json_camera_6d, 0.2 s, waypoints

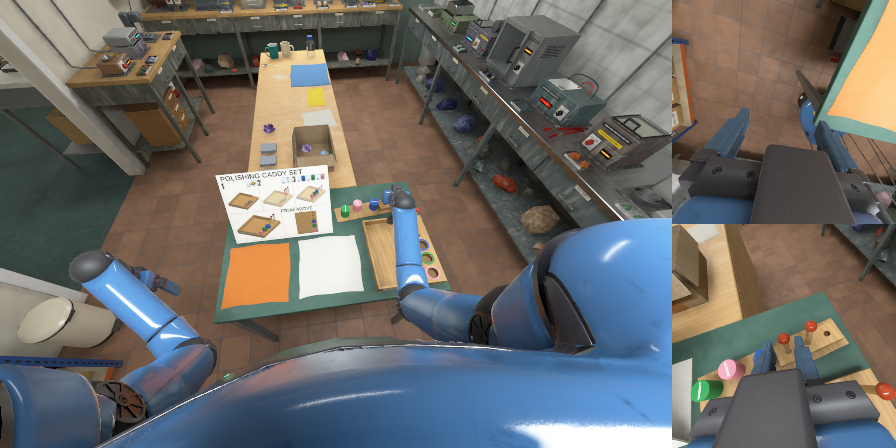R 232 -133 956, 4 -30 95, 100 4 -3, 29. L -561 221 706, 0 54 84, 98 -17 11, 94. Base. Head -12 57. Camera 869, 0 -54 -84
{"right": {"position": [0.232, -0.133, 0.956], "rotation": [0.031, -0.954, -0.298, 0.999, 0.040, -0.025], "gripper": 0.029}, "left": {"position": [-0.561, 0.221, 0.706], "rotation": [-0.208, -0.821, 0.532, 0.978, -0.175, 0.113], "gripper": 0.094}, "base": [0.000, 0.000, 0.000], "head": [-0.210, 0.996]}

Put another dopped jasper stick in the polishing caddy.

{"right": {"position": [0.232, -0.125, 0.968], "rotation": [0.031, -0.954, -0.298, 0.999, 0.040, -0.025], "gripper": 0.029}, "left": {"position": [-0.561, 0.221, 0.706], "rotation": [-0.208, -0.821, 0.532, 0.978, -0.175, 0.113], "gripper": 0.094}, "base": [0.000, 0.000, 0.000], "head": [-0.209, 0.996]}
